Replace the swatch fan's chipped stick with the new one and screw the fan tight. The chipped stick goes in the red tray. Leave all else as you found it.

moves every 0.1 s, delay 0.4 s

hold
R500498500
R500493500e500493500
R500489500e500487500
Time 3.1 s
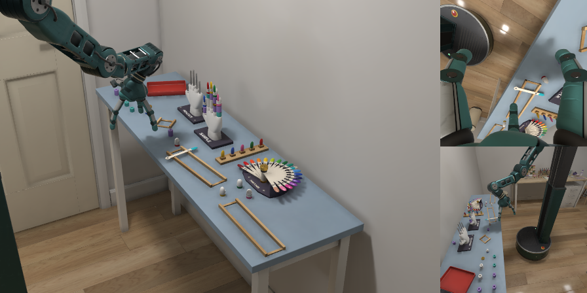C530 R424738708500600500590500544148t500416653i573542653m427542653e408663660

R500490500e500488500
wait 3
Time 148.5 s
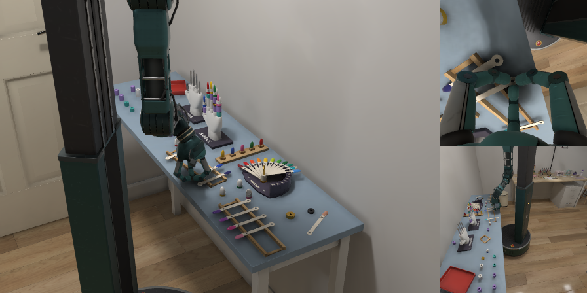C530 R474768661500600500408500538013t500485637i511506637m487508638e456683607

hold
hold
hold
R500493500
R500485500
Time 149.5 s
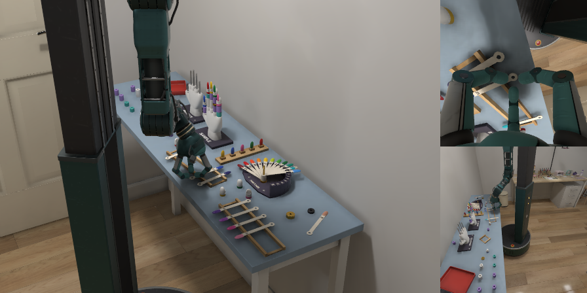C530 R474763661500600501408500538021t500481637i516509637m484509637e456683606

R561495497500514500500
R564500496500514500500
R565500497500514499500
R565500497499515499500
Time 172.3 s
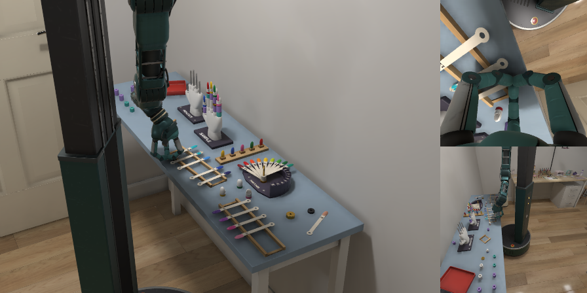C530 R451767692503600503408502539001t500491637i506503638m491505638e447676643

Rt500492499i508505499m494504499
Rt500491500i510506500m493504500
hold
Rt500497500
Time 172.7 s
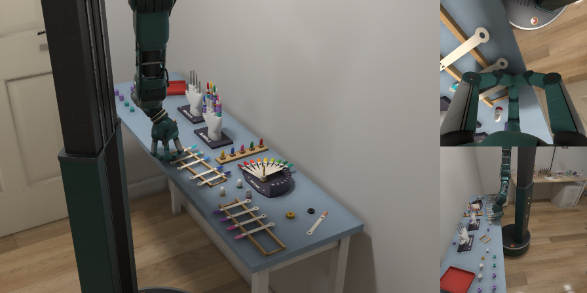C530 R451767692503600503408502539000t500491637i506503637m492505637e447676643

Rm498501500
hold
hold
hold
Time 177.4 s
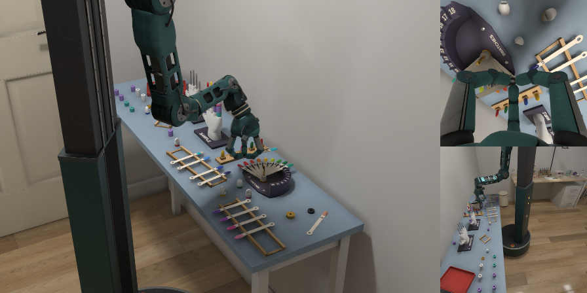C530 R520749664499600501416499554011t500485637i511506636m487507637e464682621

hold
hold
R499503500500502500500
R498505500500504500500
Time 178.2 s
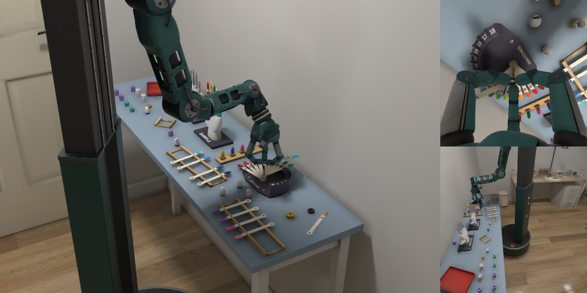C530 R532751659500600500421500561011t500485637i511506636m487507637e472680625

R500510500
R500512500
R500516500
R500518500
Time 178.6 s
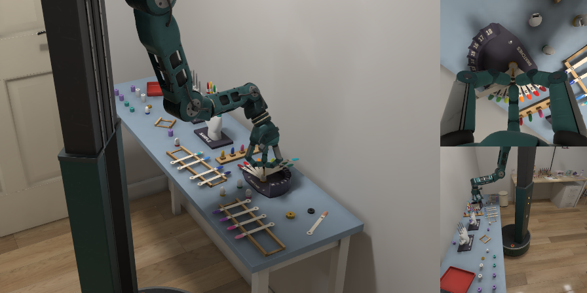C530 R532754659500600500422500562011t500485637i511506636m487507637e472680625

R500513500
R500508500t500501499i499499499m501499499
Ri500499500m501500500
Rt500499500i501500500m499500500
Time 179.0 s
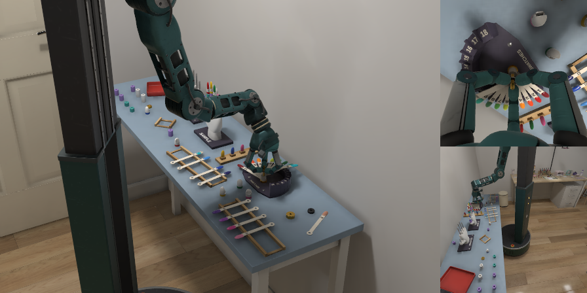C530 R532760659500600500421500562011t500485637i511506636m487507637e474680626

Rt500498500i501501500m499501500
Rt500497500i502501500m498501500
Rt500497500i505503500m497502500
hold
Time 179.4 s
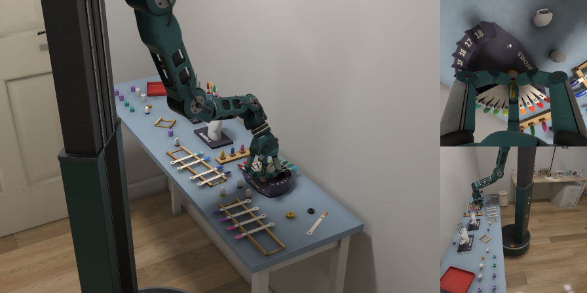C530 R532763659500600500421500562011t500485637i511506636m487507637e475679628

hold
hold
hold
R500495500
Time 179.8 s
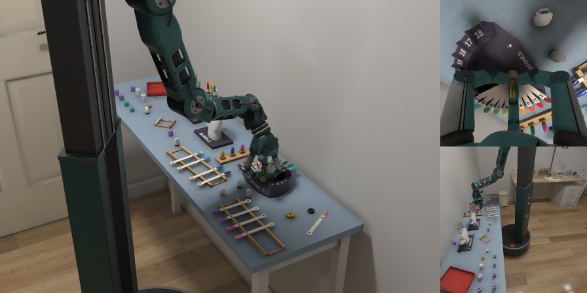C530 R532763659500600500421500562017t500482637i513508636m485509637e475679628

R500488500
R499480500
R499475499
R500477500
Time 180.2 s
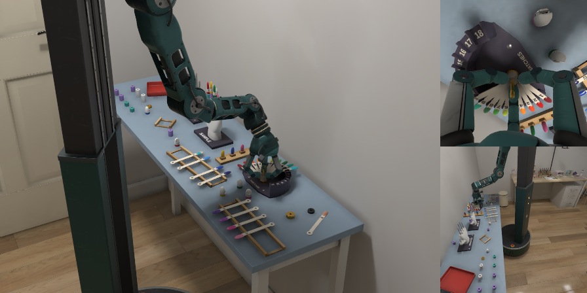C530 R532763659500600500421500562020t500482637i516509636m484509637e475679628

R498482500
R483488505500498500500
R466493510500496500500
R451497513500495500500
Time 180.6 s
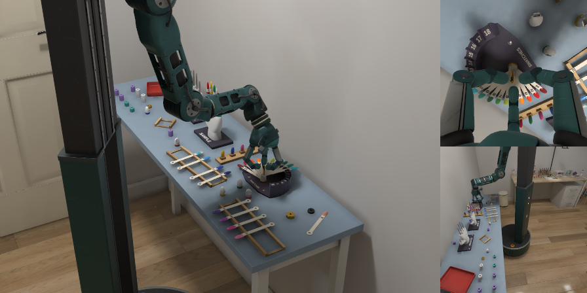C530 R532754659500600500422500562020t500482637i516509636m484509637e472680625

R444499515500494500500
R441500515500494501500
R441501516500494501500
R442501516500493501500
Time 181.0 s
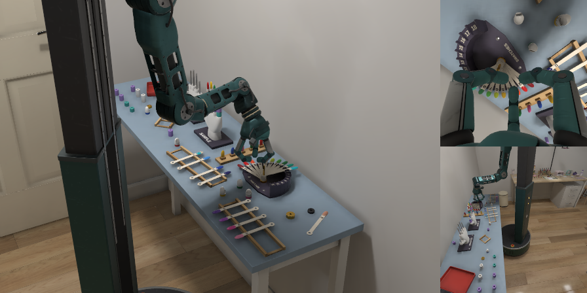C530 R522749661501600500419500559020t500482637i516509636m484509637e467682622

R442501516500493501500
R441501517500494501500
R442502516500494501500
R448511515501495501500
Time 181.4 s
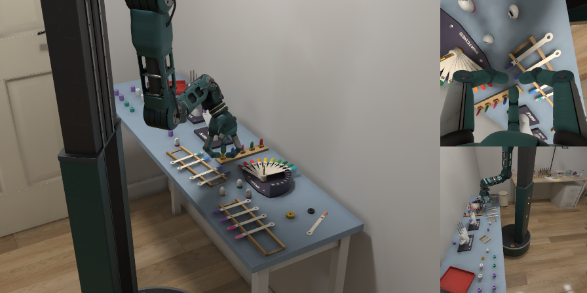C530 R497749668501600500414501551020t500482637i516509636m484509637e459683616

R458521512501496502500
R476528507
R491528504500499501500
R499518501
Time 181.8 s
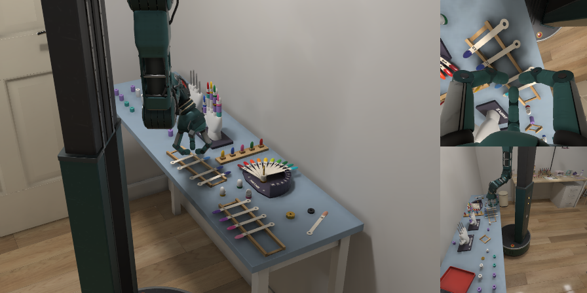C530 R472750674502600500410501543020t500482637i516509636m484509637e457683615

hold
hold
hold
R500505500501500499500
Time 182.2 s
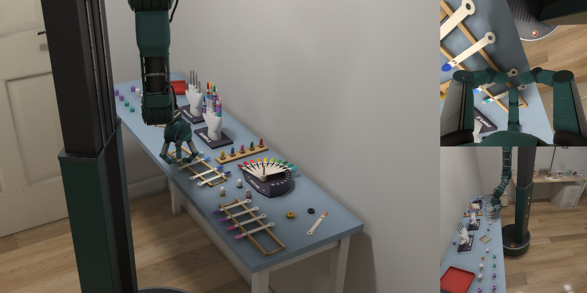C530 R463761676501600500408501540020t500482637i516509636m484509637e455682621

R500511500502500498500
R500512500502500498500
R500510500
R500507500
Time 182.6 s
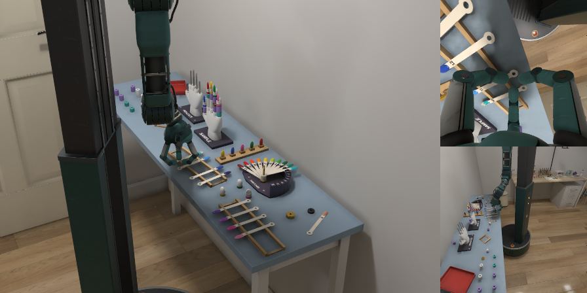C530 R463762676500600501408500540020t500482637i516509636m484509637e455682621

R500505500
hold
hold
R500500500
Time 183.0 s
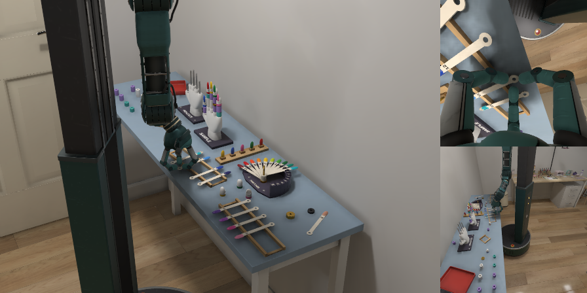C530 R463767676503600503408501540020t500482637i516509636m484509637e455682622

hold
Rt500504500i498499500m503498499
R499500500t500506500i496498500m505497499
hold
Rt500505500i496498500m504497500
Rt500500499i496498500m500500499
Ri496498500m500500499
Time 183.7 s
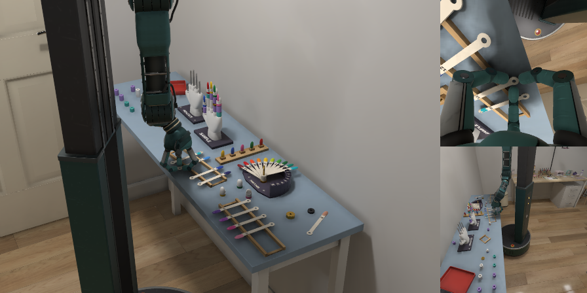C530 R463768676503600503408501540020t500482637i516509636m484509637e454682623

Ri496497500
Ri496497500
Ri496497500
Ri500500499
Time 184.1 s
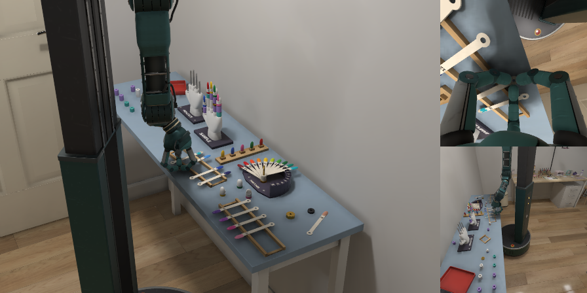C530 R463768676503600503408501540012t500486638i511507636m487508638e454682623

Rt500501500i500500499m502499499
Ri500500499
Rt500505500i497498500m504498500
Ri497498501m504498501
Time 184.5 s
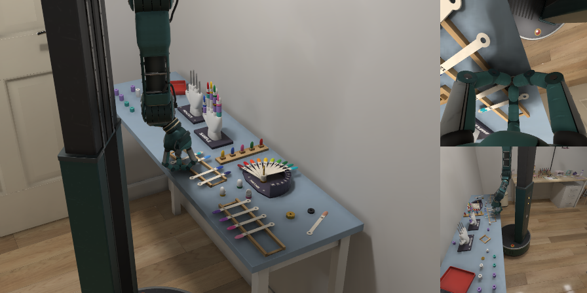C530 R463768676503600503408501540008t500486636i507504637m487508636e454682623

Rt500505501
Rt500505500m504498500
Rt500506499m505497499
Rt500505499m505497499
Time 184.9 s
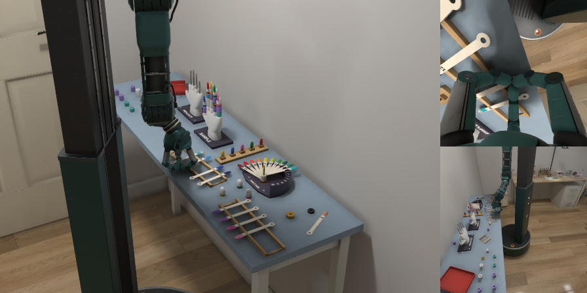C530 R463768676503600503408501540005t500487636i506504636m488507636e454682623

Rt500503498i497498498m502499498
Rm503499497
Rt500503497i496498497
Rm503498498
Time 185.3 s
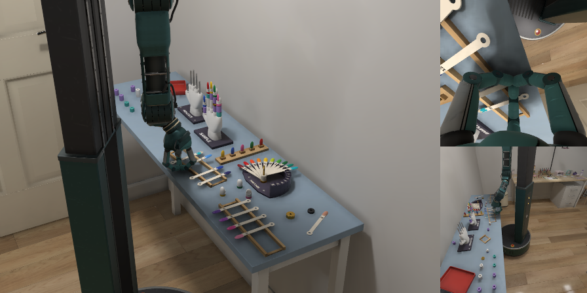C530 R463768676503600503408501540000t500492638i506503638m492505637e454682623

R500499500
R500498500
R500497500
R502495501499500501500t500502498i498499498m501499499
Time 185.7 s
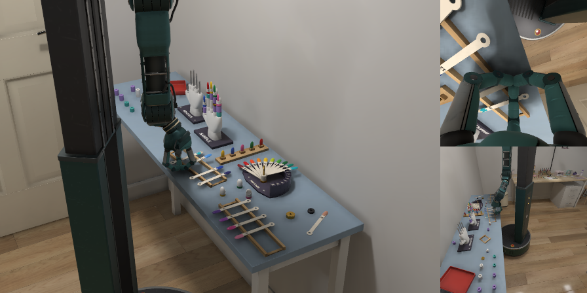C530 R463768676503600503408501540000t500492638i506503638m492505637e454682623

R504491503498500502500t500496499i504502499m497502499
R504492503498500502500t500491499i509505499m493504499
R503496502t500490499i510506499m493504499
Rm494503500
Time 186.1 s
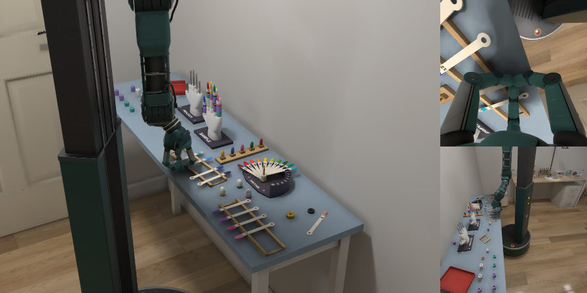C530 R463767676503600503408501540000t500492638i506503638m492505637e455682622

Rt500497500i504502500
hold
hold
R499500499500501500500
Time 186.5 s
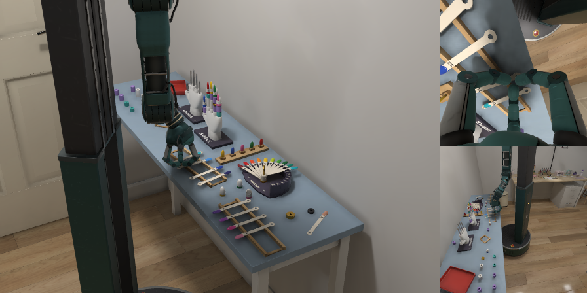C530 R464764677500600500408500540013t500484637i512507636m487507636e455682623

R496502499500507500500
R494504499500512500500
R496505500500509500500
R498506500
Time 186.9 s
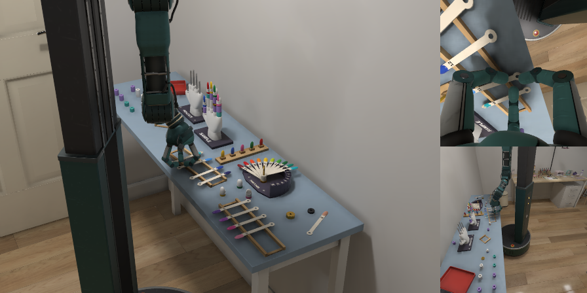C530 R464764677500600500408500540020t500481637i516509636m484509636e455682623

R500505500500501501500
R501504500
R502502501500500500500
R504501502
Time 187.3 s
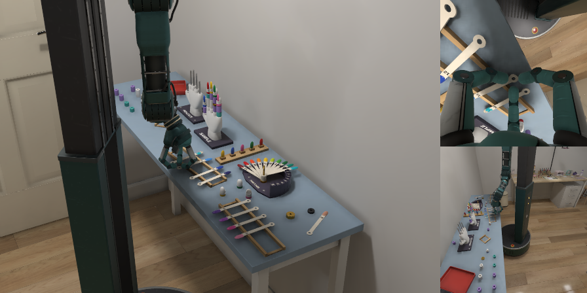C530 R462766677500600500414500551020t500481637i516509636m484509636e455682625

R506500503
R507500503
R507500504
R506500504
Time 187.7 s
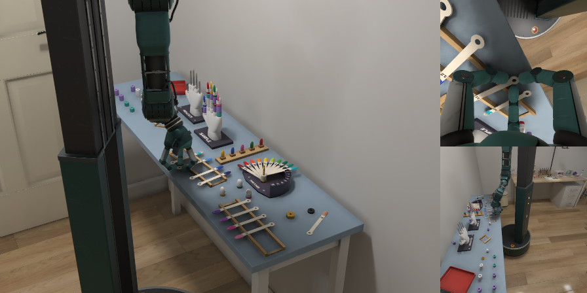C530 R463767677500600500414500551020t500481637i516509636m484509636e455681626

R505499503
R504499502
R502500501
hold
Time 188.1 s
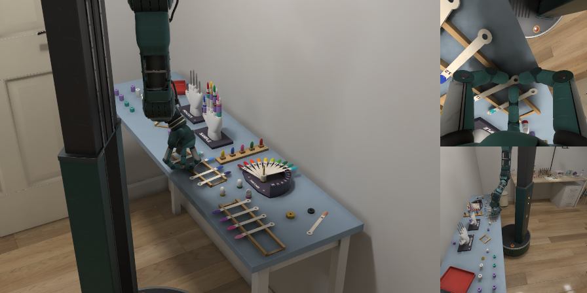C530 R466767679500600500414500551020t500481637i516509636m484509636e455681628

R500500500
hold
R501500500
R503500501500499500500
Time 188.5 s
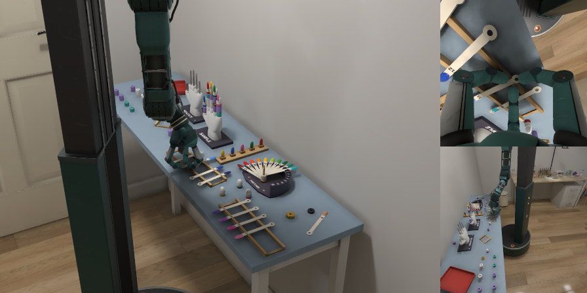C530 R467767679500600500414500551020t500481637i516509636m484509636e455681629

R505500503500498500500
R503500502
R500500499
R498501498
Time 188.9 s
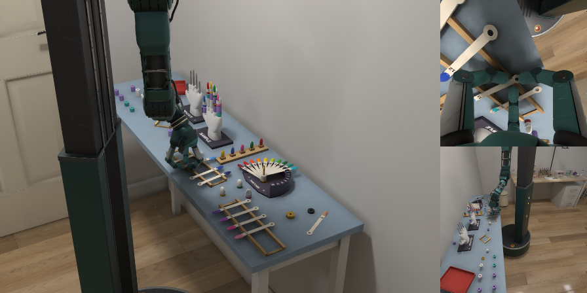C530 R467767679500600500414500551020t500481637i516509636m484509636e455681629

R497501498
R498501499
hold
hold
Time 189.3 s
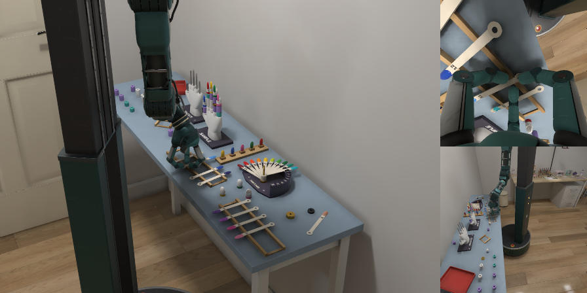C530 R468767680500600500413500550020t500481637i516509636m484509636e456681629

R500499500
R499498500
R496498498501500498500
R493499497502500496500
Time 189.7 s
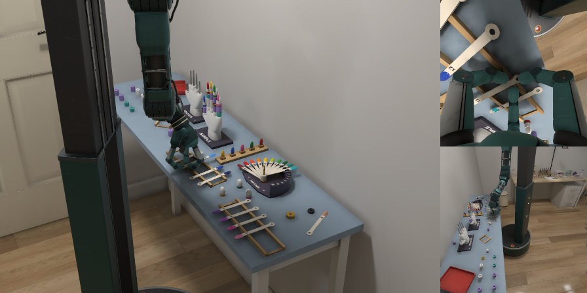C530 R468768680500600500413500550020t500481637i516509636m484509636e455681629

R495501497
R499502499501500499500
R502501501
R504500502
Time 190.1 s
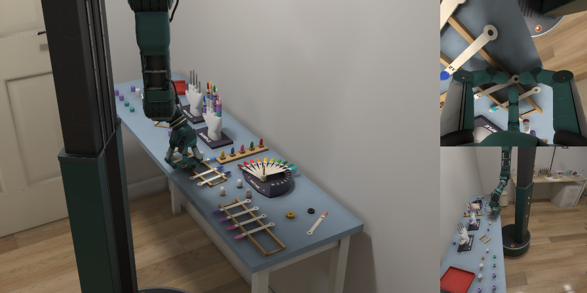C530 R466767679502600501413501550020t500481637i516509636m484509636e455681628

R505500503
R505500503
R504500502499500502500
R502501501498500504500
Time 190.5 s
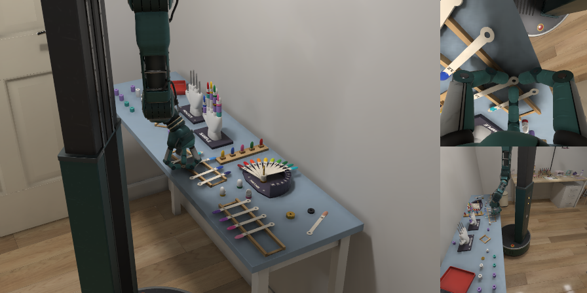C530 R466767679504600503413502550020t500481637i516509636m484509636e455681627

R501501501
hold
R500500500
hold
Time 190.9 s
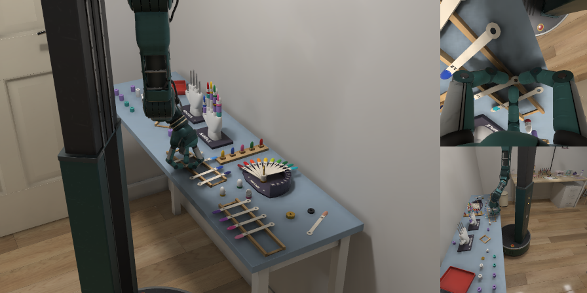C530 R468768680502600501413501550020t500481637i516509636m484509636e455681628

Rt500503500i498499500m502499500
Rt500505500i496498500m504498500
Rt500505500
Rt500505500i496497500m504498500
Rt500499500i496497500m501500500
Rt500500499i498499499m502499499
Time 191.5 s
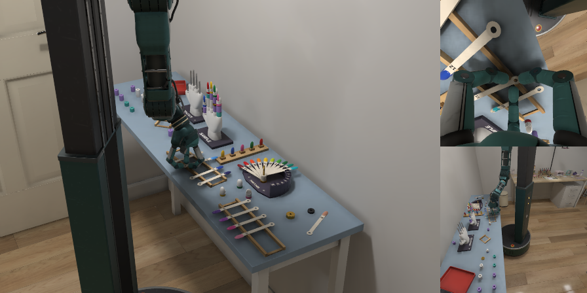C530 R468768680500600501413500550020t500482637i516509636m484509636e455681629

Rm502499498
Rt500502499m503498498
Ri499500499
hold
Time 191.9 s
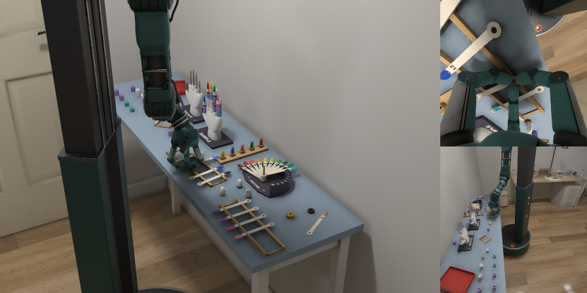C530 R468768680500600501413500550012t500486637i511506637m487508637e456681629

hold
R500494500
R500485500
R500474500
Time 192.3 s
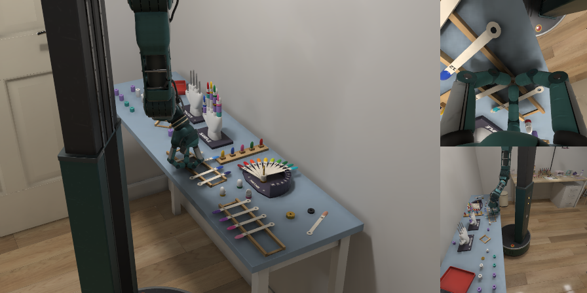C530 R468768680500600501413500550011t500485637i511506636m487507637e456681629

R503466499
R516465494499502500500
R532471489499505500500
R546483484500507500500
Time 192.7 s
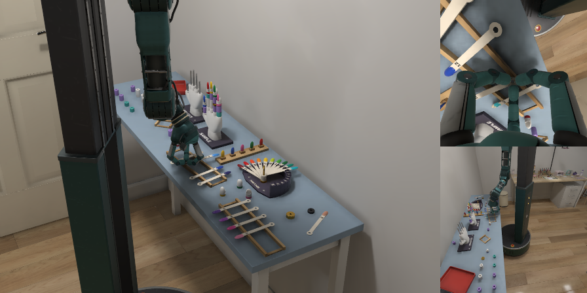C530 R468765680500600501413500550011t500485637i511506636m487507637e456681628

R554494481500508500500
R558500479500508500500
R558501480500508499500
R558501480500508499500
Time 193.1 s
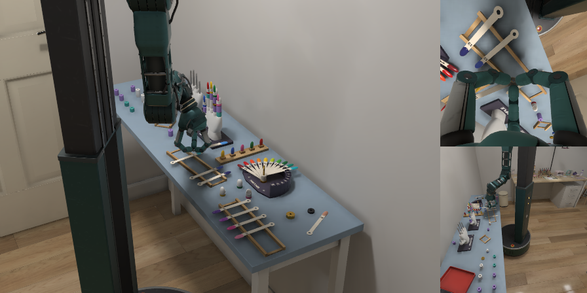C530 R475751678500600500415500553011t500485637i511506636m487507637e457682622

R558500480500509499500
R558500480499509499500
R556501481499508499500
R546503485500506499500
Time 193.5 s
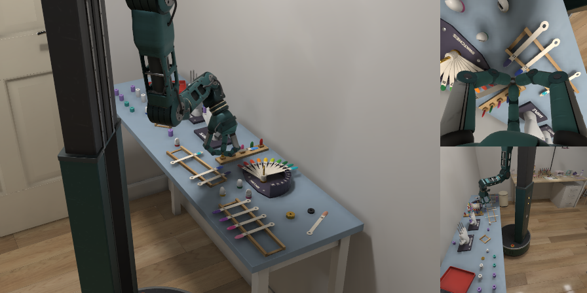C530 R502749669499600501423499564011t500485637i511506636m487507637e461682620

R533504489500505499500
R517503494
hold
hold
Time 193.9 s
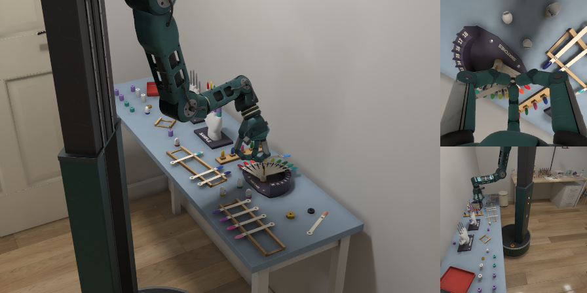C530 R526750661499600500431499573011t500485637i511506636m487507637e469681625

hold
hold
R500502500
R499504500
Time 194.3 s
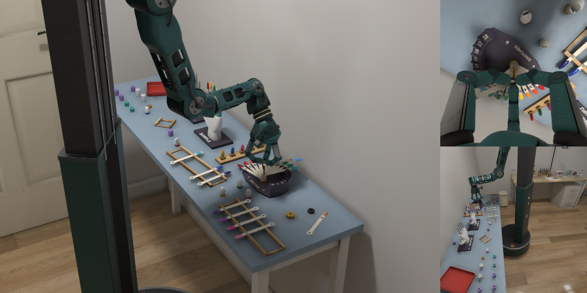C530 R533751659500600500434500575011t500485637i511506636m487507637e474679627

R499506500
R499506500
R500506500
R500507500
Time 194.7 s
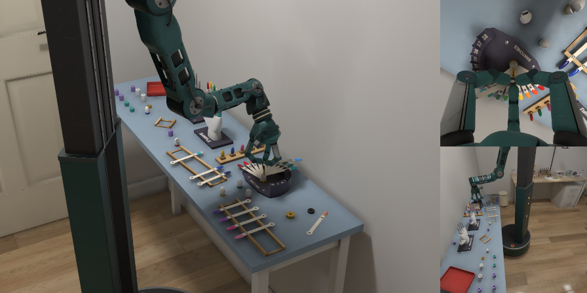C530 R533751659500600500434500575011t500485637i511506636m487507637e474679627

R500509500
R500512500
R500515500
R500517500
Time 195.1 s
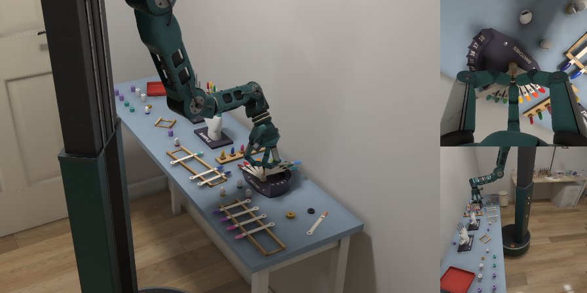C530 R532754659500600500434500575011t500485637i511506636m487507637e475679627

R500513500
R500507500i500499500m502499499
R500503500t500501500m501500500
Rt500499500i501500500m499500500
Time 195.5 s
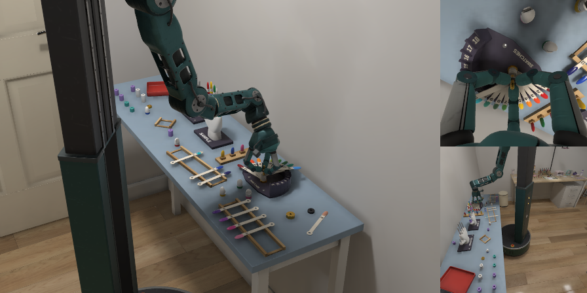C530 R532760659500600500434500575011t500485637i511506636m487507637e476679629

Rt500498500i501501500m499501500
Rt500497500i502501500m498501500
Rt500497500i504502500m497502500
hold
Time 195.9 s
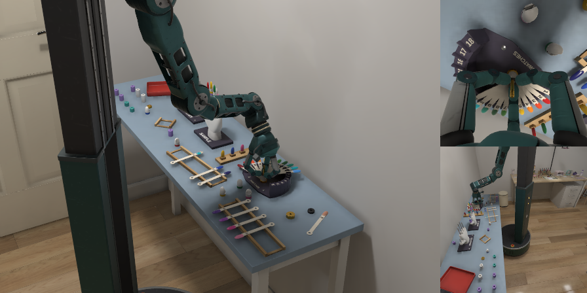C530 R532763659500600500434500575011t500486637i511506636m487507637e477678630

Ri503502500
hold
hold
hold
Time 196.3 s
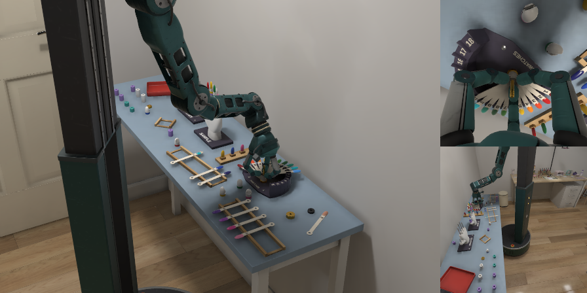C530 R532763659500600500434500575017t500482637i513508636m485509637e477678630

R501494500
R500488500
R500481500
R500477500
R500478499
